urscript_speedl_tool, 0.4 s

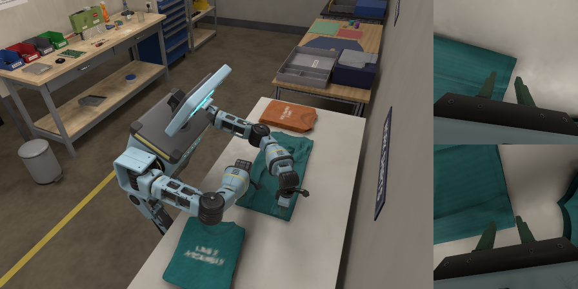R 88 1161 976, 0 100 0, -40 0 -92, 42. L 277 1162 892, -1 100 -1, -38 -2 -92, 40. Base. Camera 2013, -2 64 77, 100 3 0

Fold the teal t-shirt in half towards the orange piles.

speedl(in_tool([-0.001, -0.020, 0.036, 0.02, 0.01, 0.02]), a=5) # right
rq_move(150) # right
speedl(in_tool([0.005, -0.021, 0.034, 0.00, 0.00, 0.00]), a=5) # left
rq_move(155) # left
set_base([0.000, 0.000, 0.000])
